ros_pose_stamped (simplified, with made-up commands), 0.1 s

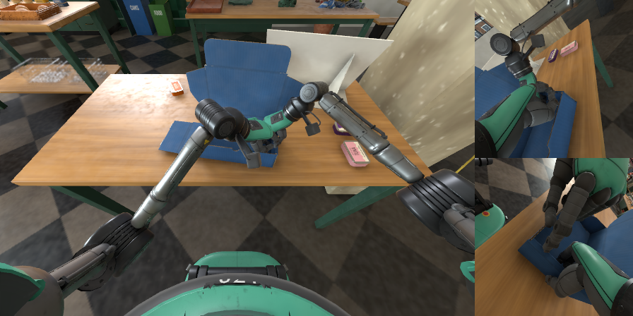R 520 -126 822, 8 -16 -98, 3 99 -16, 1, tips 17 33 122, 17 50 122, 6 46 63, -10 44 57, -22 42 51. L 440 -64 884, 13 -4 -99, -52 85 -11, 0, tips 33 -78 95, 28 -104 123, 5 -40 64, -10 -38 59, -22 -38 54. Base. Head 0 46. Camera 143 0 1263, 58 0 -81, 0 -100 0
right_pose: {position: {x: 0.5200, y: -0.1263, z: 0.8218}, orientation: {x: 0.013, y: 0.996, z: -0.082, w: 0.040}}
right_gripper: {position: 0.0006}
right_thumb: {thumb_x: 0.0172, thumb_y: 0.0327, thumb_z: 0.1225}
right_index: {index_x: 0.0173, index_y: 0.0503, index_z: 0.1218}
right_middle: {middle_x: 0.0063, middle_y: 0.0462, middle_z: 0.0629}
right_ring: {ring_x: -0.0103, ring_y: 0.0442, ring_z: 0.0571}
right_little: {little_x: -0.0220, little_y: 0.0416, little_z: 0.0507}
left_pose: {position: {x: 0.4397, y: -0.0641, z: 0.8838}, orientation: {x: -0.274, y: 0.959, z: -0.039, w: 0.057}}
left_gripper: {position: 0.0000}
left_thumb: {thumb_x: 0.0329, thumb_y: -0.0781, thumb_z: 0.0948}
left_index: {index_x: 0.0278, index_y: -0.1043, index_z: 0.1230}
left_middle: {middle_x: 0.0053, middle_y: -0.0405, middle_z: 0.0641}
left_ring: {ring_x: -0.0096, ring_y: -0.0376, ring_z: 0.0588}
left_little: {little_x: -0.0219, little_y: -0.0377, little_z: 0.0542}
base: {forward: 0.0000, left: 0.0000, turn_left: 0.000}
head: {pan: -0.001, tilt: 0.801}

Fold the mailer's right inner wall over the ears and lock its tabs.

right_pose: {position: {x: 0.5204, y: -0.1265, z: 0.8206}, orientation: {x: 0.014, y: 0.996, z: -0.079, w: 0.041}}
right_gripper: {position: 0.0000}
right_thumb: {thumb_x: 0.0224, thumb_y: 0.0725, thumb_z: 0.0987}
right_index: {index_x: 0.0215, index_y: 0.0315, index_z: 0.1116}
right_middle: {middle_x: 0.0063, middle_y: 0.0454, middle_z: 0.0624}
right_ring: {ring_x: -0.0103, ring_y: 0.0437, ring_z: 0.0562}
right_little: {little_x: -0.0215, little_y: 0.0425, little_z: 0.0511}
left_pose: {position: {x: 0.4399, y: -0.0605, z: 0.8768}, orientation: {x: -0.274, y: 0.959, z: -0.037, w: 0.056}}
left_thumb: {thumb_x: 0.0330, thumb_y: -0.0783, thumb_z: 0.0946}
left_index: {index_x: 0.0276, index_y: -0.1030, index_z: 0.1233}
left_middle: {middle_x: 0.0053, middle_y: -0.0400, middle_z: 0.0641}
left_ring: {ring_x: -0.0096, ring_y: -0.0377, ring_z: 0.0591}
left_little: {little_x: -0.0217, little_y: -0.0378, little_z: 0.0541}
base: {forward: 0.0000, left: 0.0001, turn_left: 0.000}
